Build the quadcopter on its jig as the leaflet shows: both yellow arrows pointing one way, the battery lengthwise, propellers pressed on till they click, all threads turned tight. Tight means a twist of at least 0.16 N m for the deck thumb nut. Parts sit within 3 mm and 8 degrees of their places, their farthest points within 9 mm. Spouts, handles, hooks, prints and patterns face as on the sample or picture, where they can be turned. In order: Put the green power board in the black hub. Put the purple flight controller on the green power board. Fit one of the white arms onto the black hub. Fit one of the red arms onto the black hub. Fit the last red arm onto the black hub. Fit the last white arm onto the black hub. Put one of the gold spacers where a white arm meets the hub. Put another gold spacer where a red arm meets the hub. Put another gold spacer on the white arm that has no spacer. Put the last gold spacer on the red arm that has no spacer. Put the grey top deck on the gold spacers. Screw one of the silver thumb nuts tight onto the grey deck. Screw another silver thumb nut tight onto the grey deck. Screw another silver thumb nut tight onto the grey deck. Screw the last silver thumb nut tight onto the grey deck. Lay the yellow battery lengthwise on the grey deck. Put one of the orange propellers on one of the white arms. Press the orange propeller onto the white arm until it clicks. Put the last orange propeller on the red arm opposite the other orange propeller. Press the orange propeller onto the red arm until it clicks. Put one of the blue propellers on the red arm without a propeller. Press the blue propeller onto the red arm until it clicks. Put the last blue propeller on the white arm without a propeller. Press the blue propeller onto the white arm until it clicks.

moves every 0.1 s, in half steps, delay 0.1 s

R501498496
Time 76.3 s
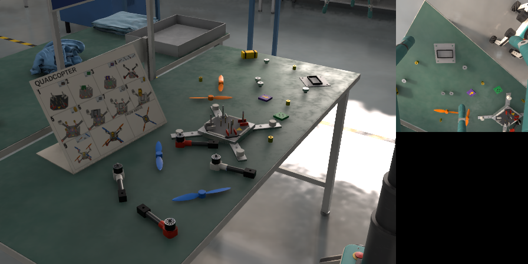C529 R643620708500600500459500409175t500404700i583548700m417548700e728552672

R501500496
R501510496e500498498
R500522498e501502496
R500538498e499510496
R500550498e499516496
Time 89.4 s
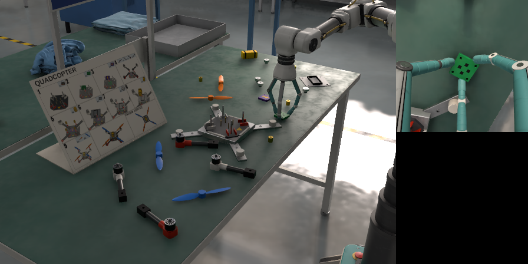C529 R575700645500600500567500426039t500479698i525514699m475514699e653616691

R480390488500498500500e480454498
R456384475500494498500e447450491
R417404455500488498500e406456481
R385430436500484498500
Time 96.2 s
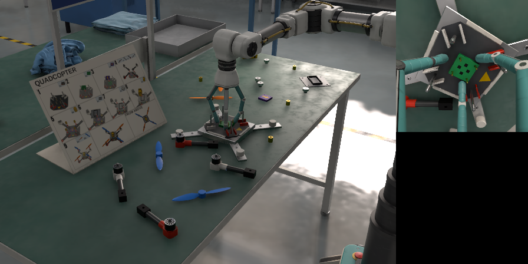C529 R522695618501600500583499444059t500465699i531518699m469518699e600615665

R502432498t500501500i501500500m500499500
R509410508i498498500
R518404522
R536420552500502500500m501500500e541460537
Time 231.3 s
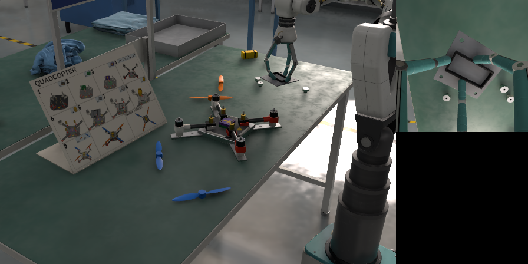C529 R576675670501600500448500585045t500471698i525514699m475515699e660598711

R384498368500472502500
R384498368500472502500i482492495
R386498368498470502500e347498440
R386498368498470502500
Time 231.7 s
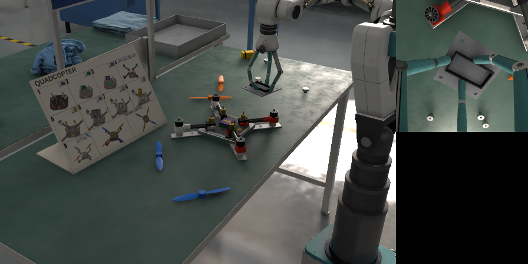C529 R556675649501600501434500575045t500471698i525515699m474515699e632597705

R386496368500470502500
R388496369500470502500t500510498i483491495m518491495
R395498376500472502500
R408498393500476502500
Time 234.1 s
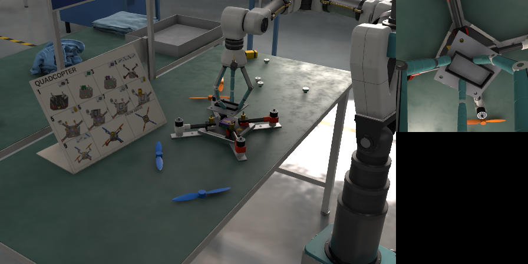C529 R527676615500600500416500555045t500471698i525515699m475515699e593598679

R500526498
R501522496
R500516498
R498510498
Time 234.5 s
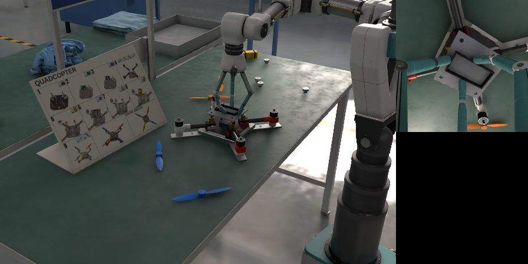C529 R527681615500600500416500555045t500471698i525515699m475515699e592601679

hold
hold
hold
R501502496i482492495m518491495
R501504496
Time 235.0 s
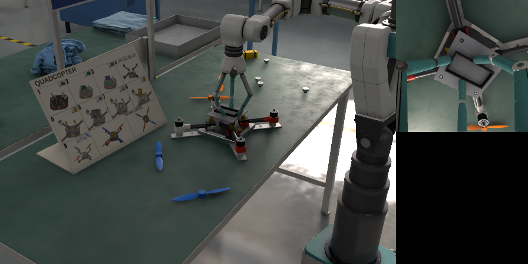C529 R526682615500600500416500555045t500471698i525515699m475515699e592602679

R501508496
R500510498
R500510498
hold
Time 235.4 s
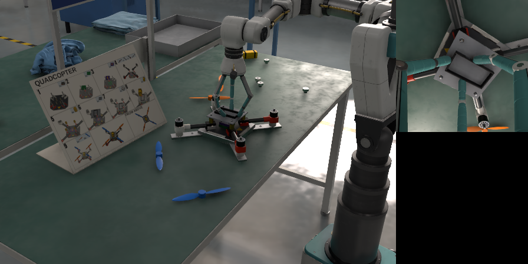C529 R527683615500600500416500555045t500471698i525515699m475515699e592602679

R500502498
hold
hold
Rt500505499i491496498m509496498
Rt500501500i500500501m500500501
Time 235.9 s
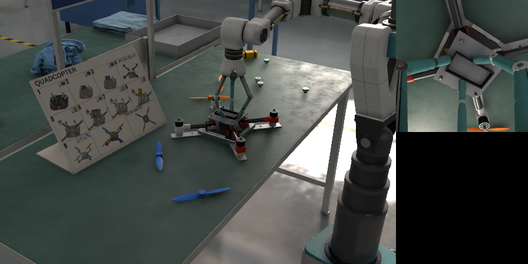C529 R527684615500600500416500555045t500471698i525515699m475515699e592603679

Rt500499500i501500500m499500500
Rt500498500i501500500m499501500
Rt500498500i501501499m499501499
Rt500498500i502501500m498501500
Rt500496500i504502500m496502500
Rt500495500
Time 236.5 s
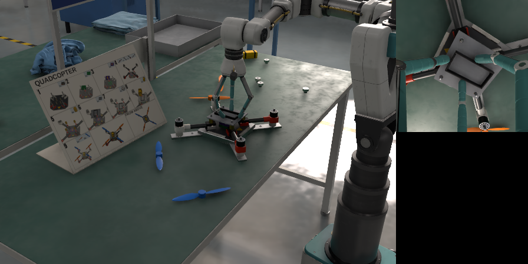C529 R527684615500600500416500555053t500468699i528517699m471517699e592603679

Rt500496501
hold
Rm499500500
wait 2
R501490496
R500480498
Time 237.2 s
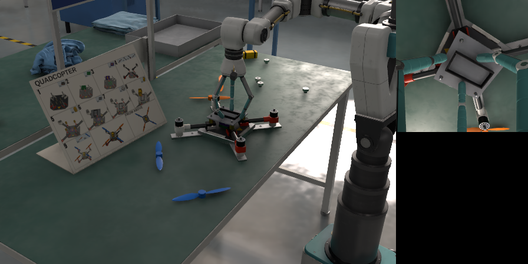C529 R527684615500600500416500555060t500463700i531518699m468518699e592603679

R502466500502496500500
R504458509502490500500
R514464533500470500500
R522476562500448500500e544488544
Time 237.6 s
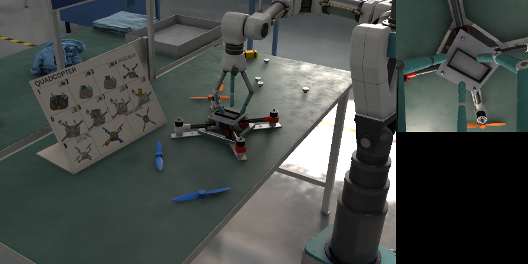C529 R527679616500600500415499552060t500463700i531518699m468518699e593601679

R535490591500424498500e563496560
R541496608500408498500e576498567
R545498619500398498500
R548498624500394500500
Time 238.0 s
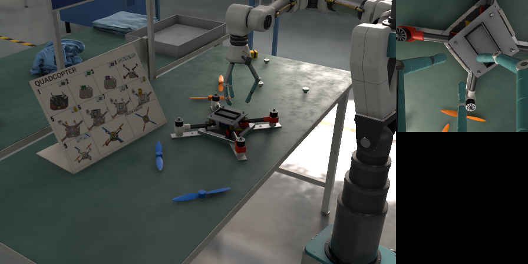C529 R532677631500600500401500512060t500463700i531518699m468518699e602599688

R548498624500392500500
R548498624502392500500
R546498624502392498500
R546498624502392498500e587504542
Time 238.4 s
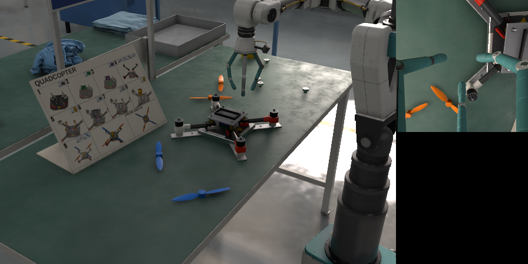C529 R540677652499600499412499453060t500463700i531518699m468518699e617601699

R546498624502392498500e588504538
R546498624502392500500e589504535
R546498624502392500500e586508530
R546496624502392500500e581508525
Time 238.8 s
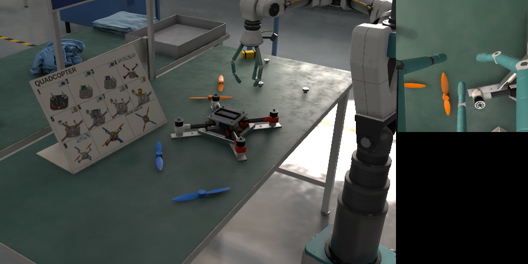C529 R548677673500600500455500411060t500463700i531518699m468518699e632602706

R546496624500392498500e574506519
R546498624500392498500e572504515
R546502624502392498500
R547510622502394500500
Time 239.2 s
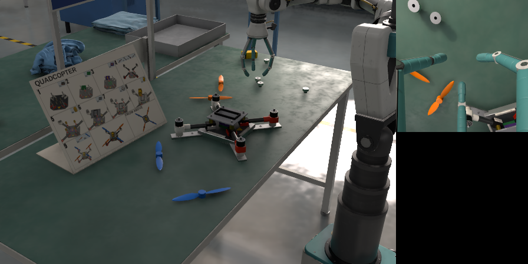C529 R555677694500600499515499401060t500463700i531518699m468518699e644603709

R543530611502402500500
R538546595500414500500
R526544564502440500500i501501500
R515532538502464500500
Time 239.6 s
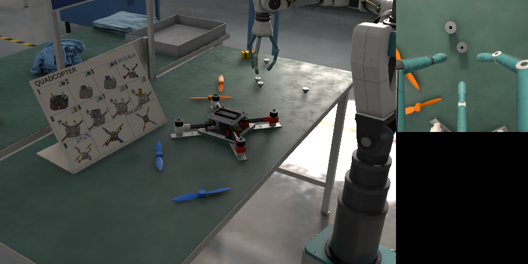C529 R562682713500600499564499423060t500463700i531518699m468518699e653606711

R507516514502482500500
hold
hold
hold
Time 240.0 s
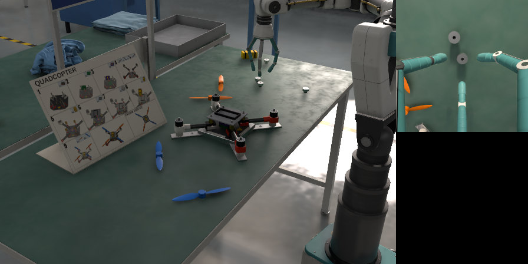C529 R563686716500600500572500431061t500463700i532519699m468518699e655608711

hold
hold
hold
R499496496
hold
hold
R498496498
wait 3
R501502496t500506500i496497500m504497500
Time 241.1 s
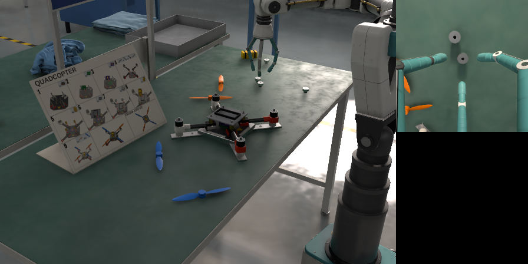C529 R563686716500600500572500431061t500463700i532519699m468518699e655608711

R503510496500502500500t500511500i491495500m509495500
R503528496t500505499i494496499m506497499
R503544496t500501500i499500500m501500500e502516500
R501552496t500502500i498499500m502499500
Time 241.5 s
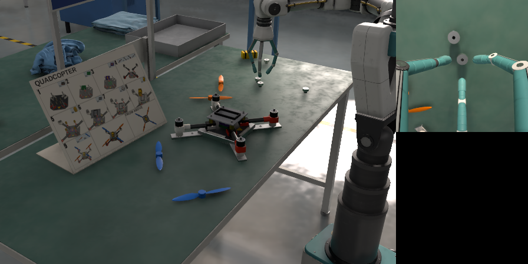C529 R563688716500600500572500430045t500471699i525514699m475514699e655609711

R498552498t500507499i493496499m507496499
R498544498t500501500i499499500m501499500
R500534498t500502500i498499500m502499500
R501520496t500498501i502501501m498501501
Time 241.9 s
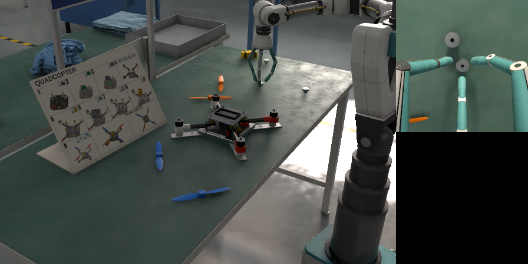C529 R563697716500600500572500430038t500474699i522513699m478513699e654612711

R501510496
hold
hold
R500498498
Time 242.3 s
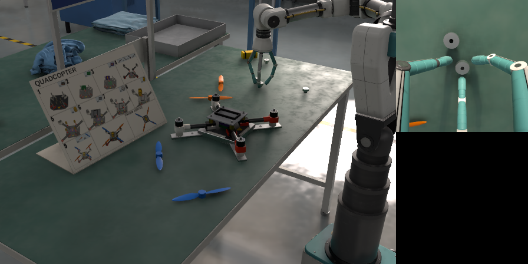C529 R563699716500600500572500430040t500473700i523513699m477513699e654613711

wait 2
Rt500506500i496498500m504498500
hold
Rt500506500i496498500m504498500
Rt500506500i496498500m504498500
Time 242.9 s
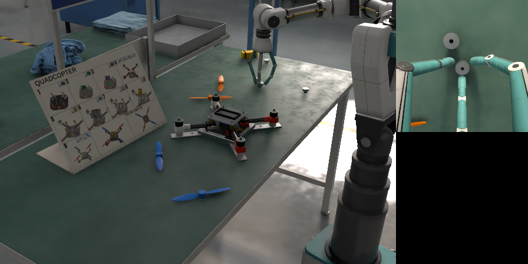C529 R563699716500600500572500430031t500479700i519511699m481511699e654613711

Rt500506500i496498500m504498500
Rt500506500i496498500m504498500
Rt500506500i496497500m504497500
Rt500503499i496497499m503497499
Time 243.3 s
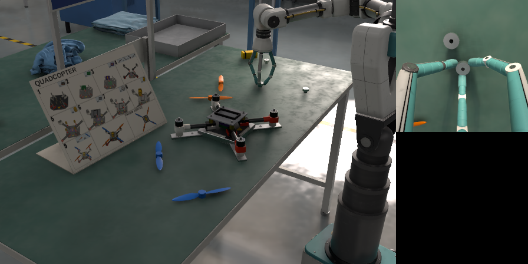C529 R563699716500600500572500430022t500485700i516510700m484510700e654613711

Rt500509496i488493495m511493495
Rt500515494i481488492m519489492
Rt500517493i479488491m520488491
Rt500516494m520489492
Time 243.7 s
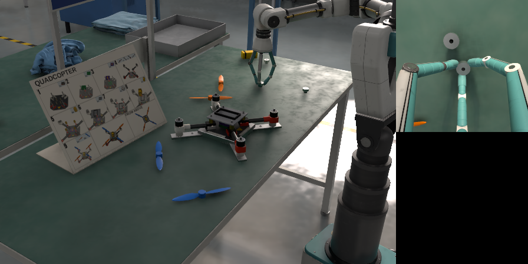C529 R563699716500600500572500430018t500487699i515509699m486508699e654613711

Ri479487491
Rt500514495i480487491
hold
hold
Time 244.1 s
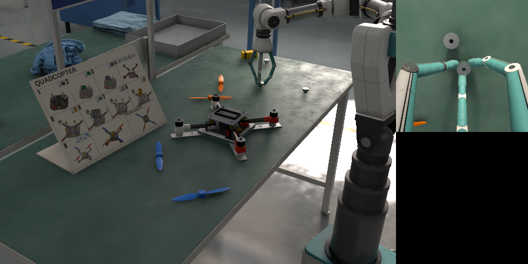C529 R563699716500600500572500430018t500488699i515509699m486509699e654613711

R500490498
R500478498
R500450498
R499422494500498500500
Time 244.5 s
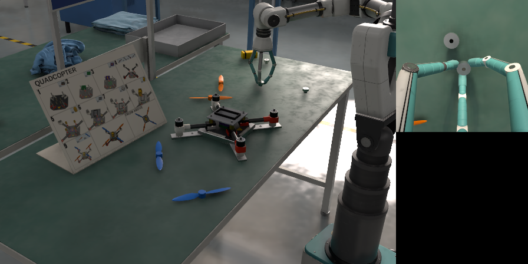C529 R563698716500600500572500430018t500488699i515509699m486509699e655613711

R491396482500494500500e496454501
R483386464500486500500e486448499
R463400429500470500500e466454495
R448424397500456500500e447466491
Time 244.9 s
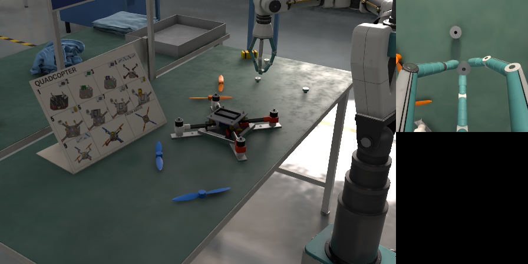C529 R562682713500600500575500434018t500488699i515509699m487509699e654607711

R432456372500446498500e425482487
R427480358500440498500i478488491m519489492e412490482
R424492354500438498500
R424496352500436500500
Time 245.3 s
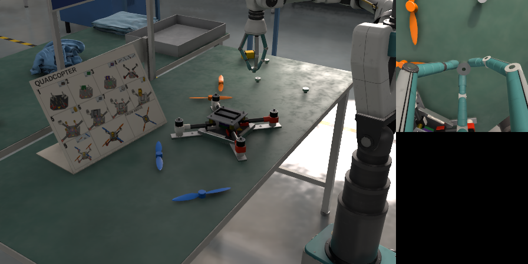C529 R551675693500600500591500459018t500488699i515509699m486509699e643602709

R425496350500436502500
R425498350498436502500e394500458
R424498352498436502500
R424500352500436500500
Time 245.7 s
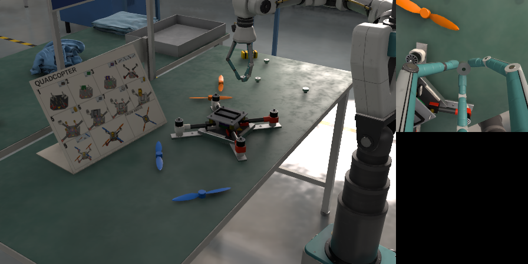C529 R539675668500600500600500495018t500488699i515509699m486509699e626602703

R424498352500438500500
R426498354500438500500
R432498366500444502500m520490492e405502427
R442498384500450502500e420500433
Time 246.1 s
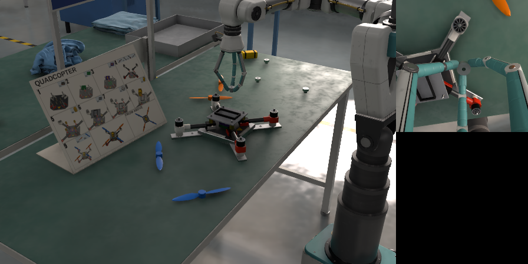C529 R526675644501600500595499531018t500488699i515509699m486509699e607602692

R460498416500464502500
R477498450
R490498478
hold
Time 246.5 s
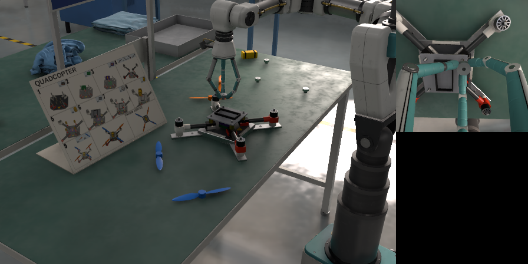C529 R519675631500600500587500549018t500488698i515509699m487509699e596602683

R499498496500498500500
hold
hold
Rt501513496
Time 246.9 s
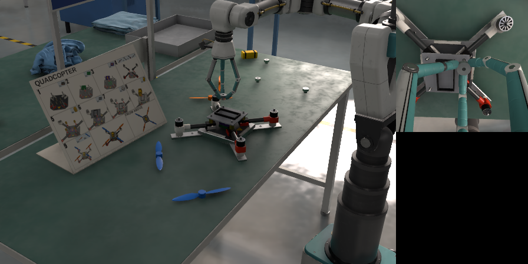C529 R519675631500600500587500550018t500488698i515509699m487509699e595602682

R500500498500496500500
R500502498500490500500
R502508498500482500500i477488490
R503516496500478500500
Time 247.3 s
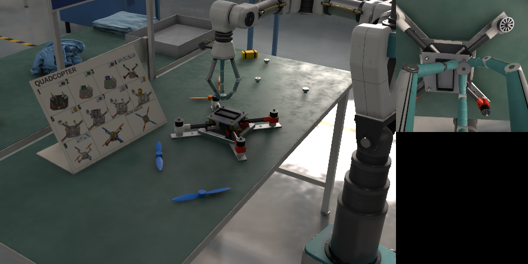C529 R519675631500600500585500552018t500488699i515509699m487509699e595602682

R503522496500478500500
R501526496
R500524498
R500520498
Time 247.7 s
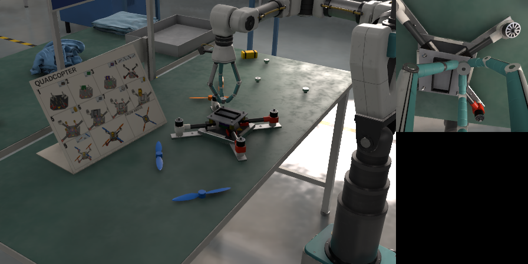C529 R519679631500600500579500561018t500487699i515509699m487509699e595604682

R500514498
hold
hold
hold
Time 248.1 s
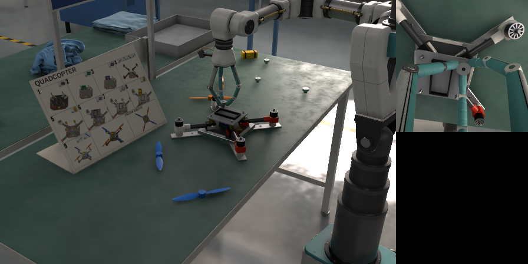C529 R520681631500600500579500561018t500487699i515509699m487509699e595606682

hold
R500500498
R500502498
hold
R501502496
hold
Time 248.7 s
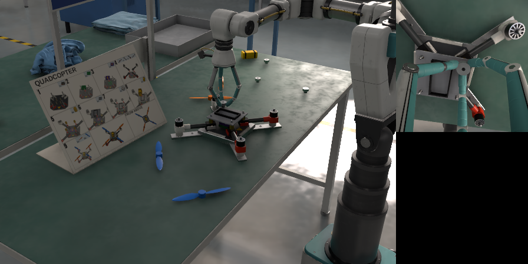C529 R520682631500600500579500561018t500487699i515509699m486509699e595607682

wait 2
R498500498500522500500
R498500498500550500500e500498500
R498500498500588500500
R498500500500618500500
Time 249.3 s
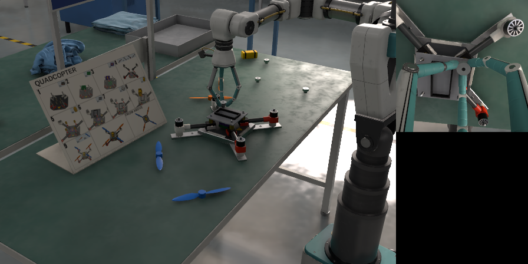C529 R519682631500600500585500553018t500487699i515509699m487509699e595607682

R498500500500636500500t501513496i476489490m519490493e500500500
R498500500500644500500
R498500500500646500500
R500500500500646500500e500498500
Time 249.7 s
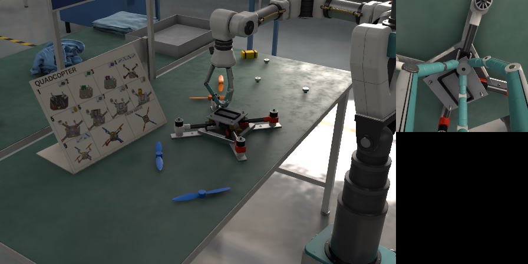C529 R519682631500600500599500485018t500487699i515509699m487509699e595606682

R500500502500648500500
R502498500500648500500
R502500500500648500500
R502500500500646500500e502498502
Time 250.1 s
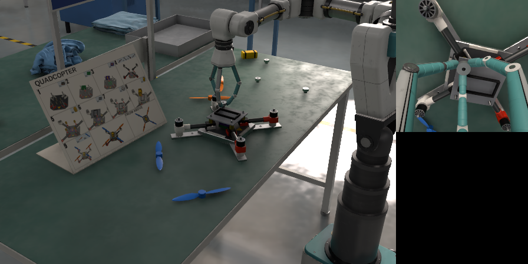C529 R519682632500600500555500416018t500487699i515509699m487509699e596606683

R502498498500646498500
R502498498500648498500
R502498498500648500500
R502498498502648500500e504498503
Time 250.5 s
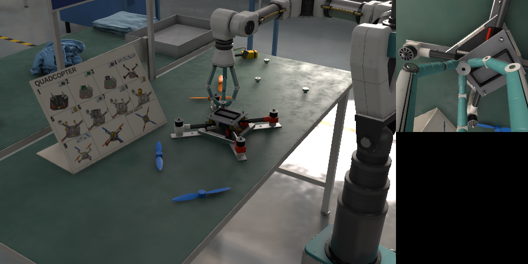C529 R520682632500600500475500403018t500487699i515509699m487509699e596606683

R503498496502646500500
R503498496500646500500
R503498496500648500500e504498503
R503498496500648500500
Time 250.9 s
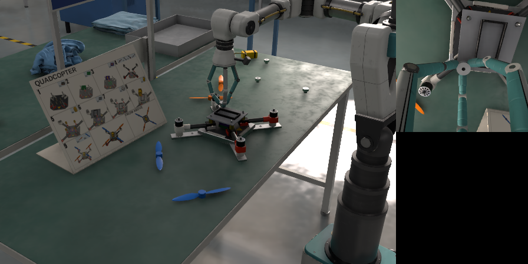C529 R520682632500600500411500454018t500487699i515509699m487509699e596606683

R501498496500648500500
R501498494500648500500e500496500
R499498494500648500500
R499498494500648500500
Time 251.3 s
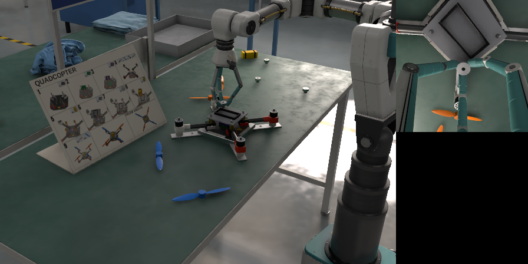C529 R520682631500600500407500536018t500487699i515509699m487509699e596605683

R499498494500646500500e496496497
R497498495500646500500
R497498495500646500500
R497498495500644500500
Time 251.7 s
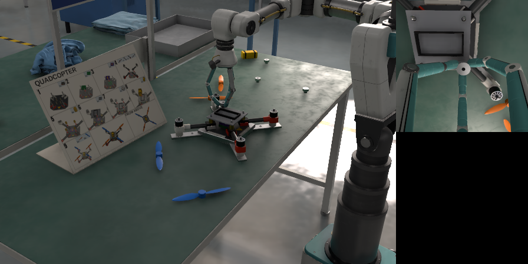C529 R520682631500600500464500593018t500487699i515509699m487509699e596604683

R497498495502624500500e498496498
R499498496502598500500t501513496i476490490m518490493
R498498498502560500500t501513496
R500498498500530500500t501513496i476489490
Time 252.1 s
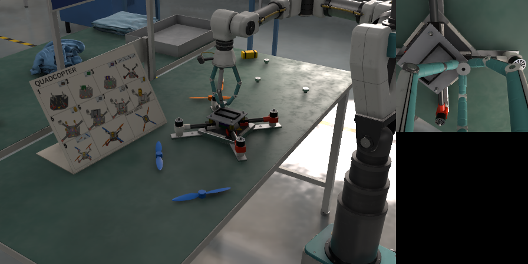C529 R520682631500600500535500594018t500487699i515510699m486509699e596604682

Rt501512496m519490493
Rt501513496
Rt501513496i476488490
Rt501513496i477488490
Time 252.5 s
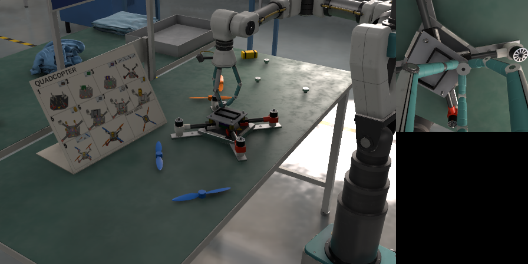C529 R520682631500600500547500588018t500487699i514510699m486508699e596604682

Rt501513496m519491493
Rt501513496
Rt501513496
Rt501513496
Rt501513495
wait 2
Rt501506498i488494496m510496497
R502498498500494500500t500500501i500500501m500500501
R502496498500474500500t500499500i501500500m499500500
R502494500500448500500t500499500i501501500m499501500
R500496500500412500500t500499499i501501499m499501499
R500496502500384500500t500498499i502501499m498502499e500500500
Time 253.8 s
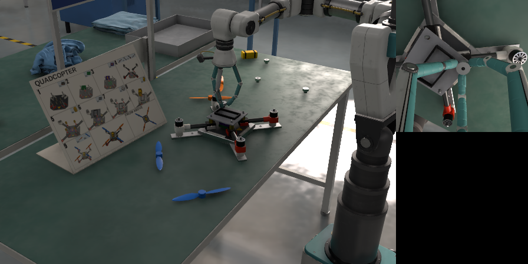C529 R520682631500600500536500593023t500485700i517511700m484509699e596604683

R500496500500364500500t500493500i504502500m496502500
R500498500500356500500t500493500i503501500m498501500
R500498498500354500500i500499500
R500498498500354500500t500499500i499499500m499500500e500502500
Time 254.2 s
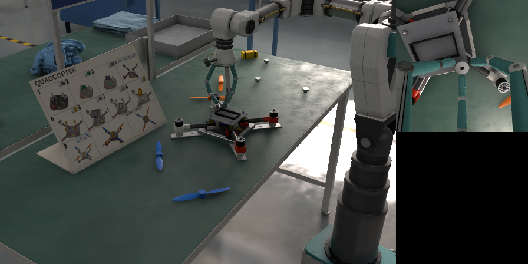C529 R520681631500600500467500594032t500478699i520512699m481511699e596604683

R500498498500352500500t500501500
R501498496500352500500
R501500496500352500500
R500498498500354500500e500502500
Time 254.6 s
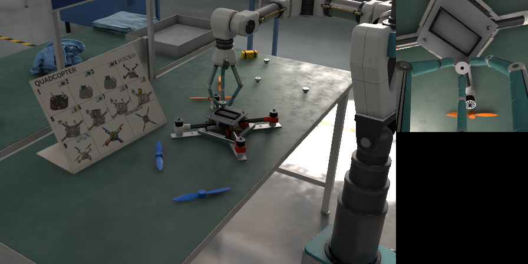C529 R520681631500600500408500539032t500477699i519511699m481511699e596605683

R500498498500354500500
R498498498500352500500
R501500496500352500500e500502500
R499500496500352500500
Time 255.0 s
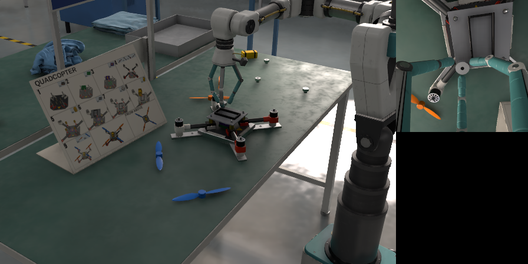C529 R520681632500600500409500457032t500477699i519511699m481511699e596605683

R501498496502354500500
R500498498502354500500
R500498498500352500500e500500500
R500498498500352500500
